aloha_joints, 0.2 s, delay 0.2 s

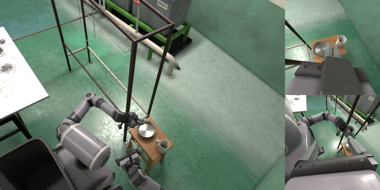R joints 98 37 -20 125 -67 89 19, 245 -94 985, 28 83 -48, 96 -19 22, 94. L joints 84 31 -68 115 50 -78 54, 509 44 765, 71 -36 -60, -45 -89 0, 7. Torso joints 31. Camera -24 -394 2037, 43 39 -81, 77 -62 11
[1.470, 0.537, -1.182, 2.015, 0.876, -1.363, 0.945, 0.08, 1.713, 0.648, -0.355, 2.180, -1.163, 1.546, 0.331, 1.00, 0.031]

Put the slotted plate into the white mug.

[1.416, 0.301, -1.298, 1.694, 0.844, -1.242, 0.840, 0.01, 1.718, 0.646, -0.356, 2.175, -1.162, 1.549, 0.331, 1.00, 0.029]
